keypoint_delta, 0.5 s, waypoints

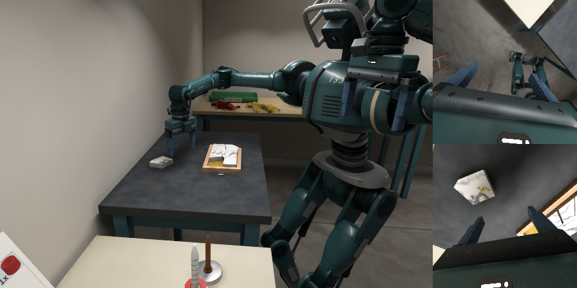R -128 377 980, 0 100 0, 69 0 73, 94. L 312 136 545, 0 100 0, -37 0 93, 110. Base. Camera 444, 0 34 94, 100 -1 0

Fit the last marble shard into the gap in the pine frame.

R407513510547499474449500529 L500500500 B500500500
